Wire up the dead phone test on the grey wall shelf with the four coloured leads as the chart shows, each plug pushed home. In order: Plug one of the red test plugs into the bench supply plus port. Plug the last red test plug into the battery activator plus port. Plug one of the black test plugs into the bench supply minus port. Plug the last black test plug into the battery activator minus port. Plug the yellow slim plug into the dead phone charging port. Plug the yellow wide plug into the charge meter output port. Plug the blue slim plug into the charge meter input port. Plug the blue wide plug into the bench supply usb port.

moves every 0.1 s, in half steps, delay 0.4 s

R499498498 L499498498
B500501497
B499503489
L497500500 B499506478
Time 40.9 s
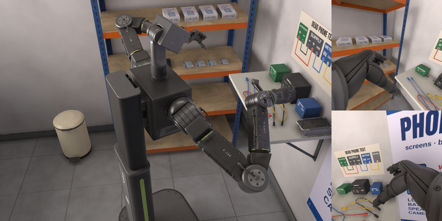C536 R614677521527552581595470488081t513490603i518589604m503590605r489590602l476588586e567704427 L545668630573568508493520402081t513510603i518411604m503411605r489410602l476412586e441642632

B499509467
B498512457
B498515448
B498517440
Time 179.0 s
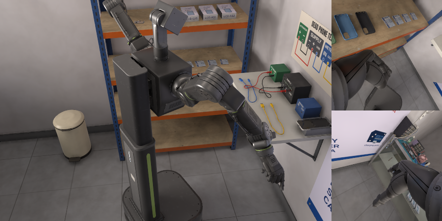C536 R595725444500600500553500415060t513489603i513587604m505537562r492534556l482532550e533623456 L483723670563557447488440421000t518463568i515460605m505463563r492467556l481468550e426621649

B501500513
B502500524
B504500534
B505500544
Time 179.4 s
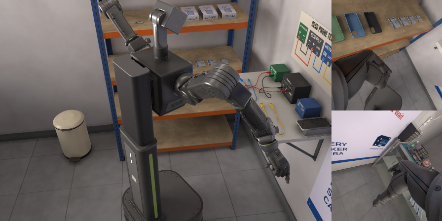C536 R600725450500600500557500418060t513489603i513587604m505537562r492534556l482532550e539623459 L478723671565557450491440420000t518463568i515460605m505463563r492467556l481468550e421621646

B505500553
B506500561
B507500567
B508500572
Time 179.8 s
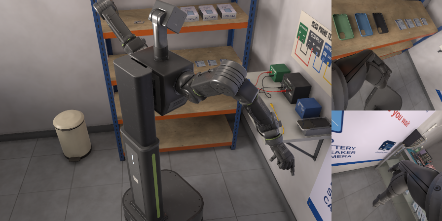C536 R609725461500600500564500423060t513489603i513587604m505537562r492534556l482532550e546623464 L469723671569557456498440420000t518463568i515460605m505463563r492467556l481468550e416621642

B508501576
B508501579
B508501579
B508500578
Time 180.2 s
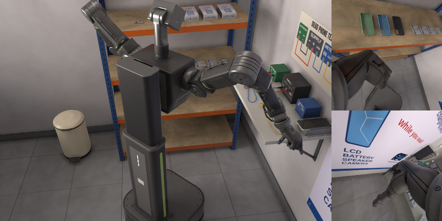C536 R626725489500600500577500437060t513489603i513587604m505537562r492534556l482532550e562623479 L448723668576557470513440421000t518463568i515460605m505463563r492467556l481468550e402621631

B508500576
B508501572
B507501567
B506500561
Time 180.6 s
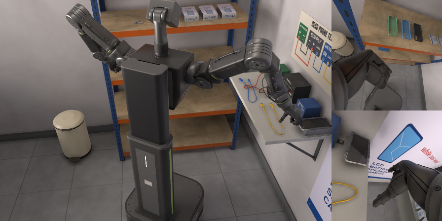C536 R639725529500600500590500457060t513489603i513587604m505537562r492534556l482532550e579623504 L424723661581557489532440427000t518463568i515460605m505463563r492467556l481468550e388621614

B505500553
B505500544
B504500535
B502500525
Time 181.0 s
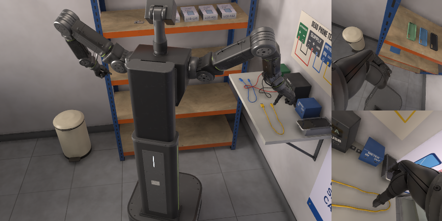C536 R642725566500600500597500477060t513489603i513587604m505537562r492534556l482532550e590623529 L404723649582557506547440435000t518463568i515460605m505463563r492467556l481468550e379621594

B501500514
hold
hold
hold
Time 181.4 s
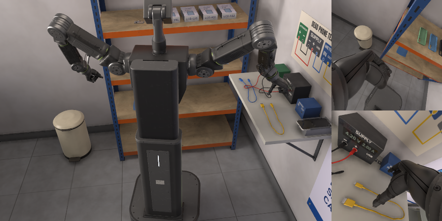C536 R640725588500600500599500490060t513489603i513587604m505537562r492534556l482532550e593623546 L394723640580557516555440441000t518463568i515460605m505463563r492467556l481468550e375621581

hold
hold
hold
hold
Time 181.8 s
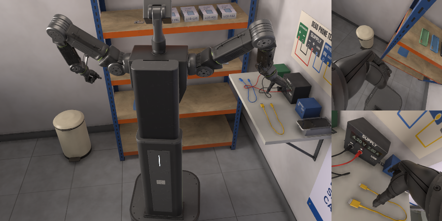C536 R640725590500600500600500491060t513489603i513587604m505537562r492534556l482532550e594623549 L393723638580557518555440442000t518463568i515460605m505463563r492467556l481468550e375621579

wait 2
R499520506500498500500t500501500i500499500
R499544511t500506501i500493500
R498566517500496500500t500510499i500488493
R498576520500496500500t500513495i500489491
R497568518500496500500t500513488i500490487
R497552512t500511488i500490492
R498528507t500510491i501490495
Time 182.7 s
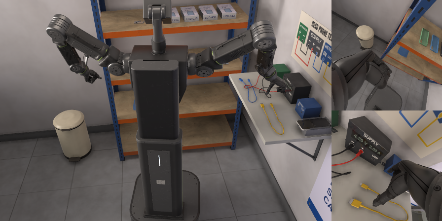C536 R640728591500600500600500492057t513491604i513585605m505537562r492534556l482532550e596626550 L393723638580557518555440442000t518463568i515460605m505463563r492467556l481468550e375621579

Rt501510496i501490498
R498502501t501510498i501494499
Rt501505500i501495500
Rt500501500i500497500
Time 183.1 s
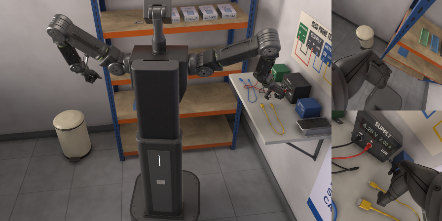C536 R640739594500600500600500494033t513508595i513569593m505537562r492534556l482532550e603635552 L393723638580557518555440442000t518463568i515460605m505463563r492467556l481468550e375621579

R500500500500498500500t500499500
Rt500501500
Rt500504500i500499500
Rt500507498i501493497m500500499r500500499l500500499
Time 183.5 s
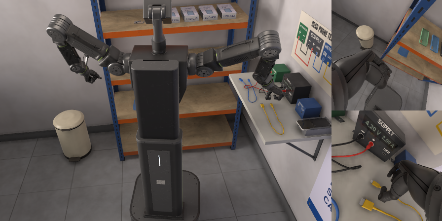C536 R640741594500600500600500494018t514518590i514560591m505537562r492534556l482532550e604637553 L393723638580557518555440442000t518463568i515460605m505463563r492467556l481468550e375621579

Rt500503500i500499500m500499500r500499500l500501500
Rt501506498i501494498m500500499r500500499l500500499
Rt500499501i499503502m500500501r500500501l500500501
hold
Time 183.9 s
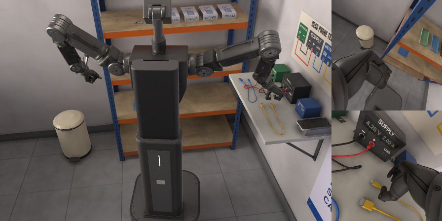C536 R640741594500600500600500495016t514519591i514558591m505537562r492534556l482532550e604637553 L393723638580557518555440442000t518463568i515460605m505463563r492467556l481468550e375621579

R499506498
R499524498
R499540498500502500500l500500499
R500548500
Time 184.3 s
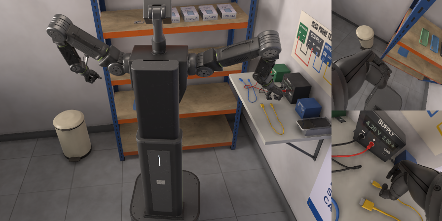C536 R640741594500600500600500495008t514525590i515554590m505536561r492534555l482533550e604637553 L393723638580557518555440442000t518463568i515460605m505463563r492467556l481468550e375621579

R500546500
R500538500
R499526498
hold
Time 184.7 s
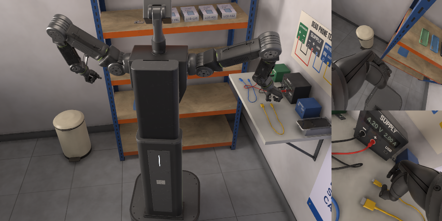C536 R639744594500600500600500495012t514522591i514557592m505537562r492534556l482533551e606639554 L393723638580557518555440442000t518463568i515460605m505463563r492467556l481468550e375621579

hold
hold
R502502499
R503502498
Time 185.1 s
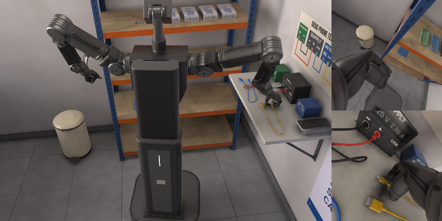C536 R640752594500600500600500494012t514522591i514557592m505537562r492534556l482533550e608645555 L393723638580557518555440442000t518463568i515460605m505463563r492467556l481468550e375621579

hold
Ri500501500
R502500499
hold
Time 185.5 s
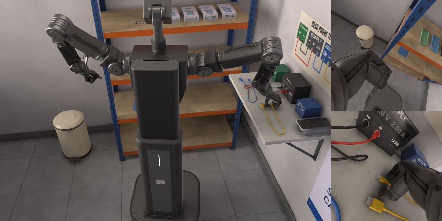C536 R640752594500600500600500494012t514522591i514557591m505537562r492534556l482533550e609645556 L393723638580557518555440442000t518463568i515460605m505463563r492467556l481468550e375621579

hold
Rt500505500i500496501
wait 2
Ri501495500
Ri501495500
Rt501501500i501495500
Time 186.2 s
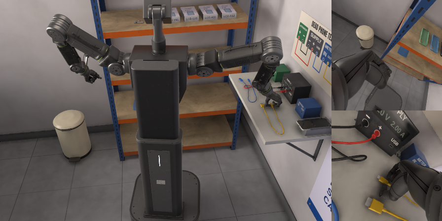C536 R640752594500600500600500494010t514524591i514556591m505537562r492534556l482533550e609645556 L393723638580557518555440442000t518463568i515460605m505463563r492467556l481468550e375621579

Rt500502500i500495500
Rt501498500i500499500
Rt500503498i500496498m500500499r500500499
Rt501508495i501493495m500500497r500500497l501500498
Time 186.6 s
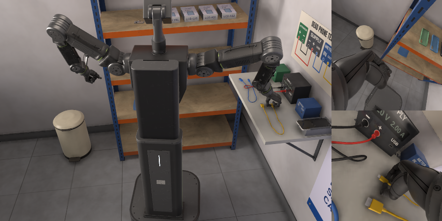C536 R640752594500600500600500494004t514527591i515550592m505537562r492534556l482533550e609645556 L393723638580557518555440442000t518463568i515460605m505463563r492467556l481468550e375621579

Rt501512494i502490494
Rt501510495m500500497
Rt501512495i502489495m500500497r500500498l501500498
Rr500500498
Ri502489494m500500497r500500498l500500498
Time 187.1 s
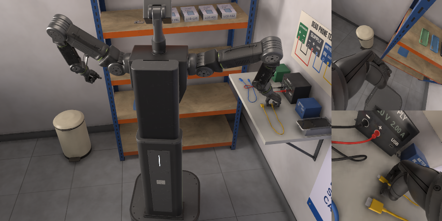C536 R640752594500600500600500494003t515527590i515548591m505537561r492534555l482533549e609645556 L393723638580557518555440442000t518463568i515460605m505463563r492467556l481468550e375621579

Rr500500498l500500498
hold
Rm500500498r500500498l500500498
R499498498
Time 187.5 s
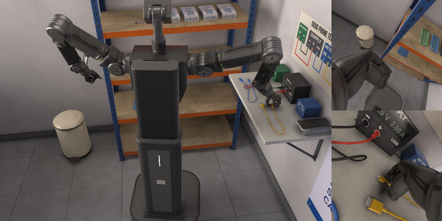C536 R640752594500600500600500494002t515528590i516548592m505537557r492533552l483533547e609645556 L393723638580557518555440442000t518463568i515460605m505463563r492467556l481468550e375621579

R499484498
R500466497502502499500m500501498r500501498l500501499
R498450488503508498500
R497442477503514498500
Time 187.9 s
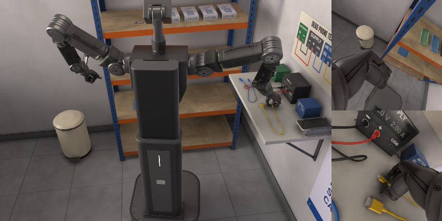C536 R640752594500600500600500494002t514528590i515548592m505537555r492533550l482533545e609645556 L393723638580557518555440442000t518463568i515460605m505463563r492467556l481468550e375621579

R496448463505526496500
R496460450508534494500
R494470441508540494500r499501499l500501500
R494474438508544491500
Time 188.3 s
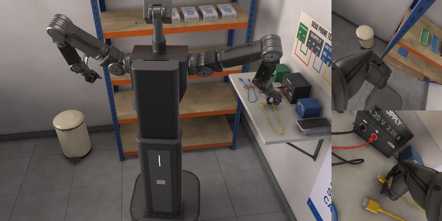C536 R640748594500600500600500492003t514528590i515548592m505537553r492534548l482533543e607641554 L393723638580557518555440442000t518463568i515460605m505463563r492467556l481468550e375621579

R493474437507546492500
R493474437507544492500e476482470
R493476437508544494500
R493480437509544493500
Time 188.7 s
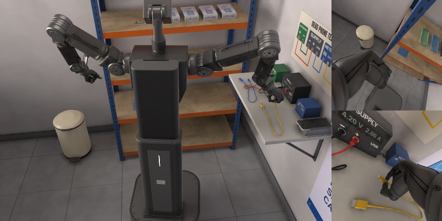C536 R639740586504600504597497475003t514528590i515548592m505538553r492534548l482534543e602635550 L393723638580557518555440442000t518463568i515460605m505463563r492467556l481468550e375621579

R493486439509544493500
R493492439508544491500
R494498438507544492500
R494504438507544492500
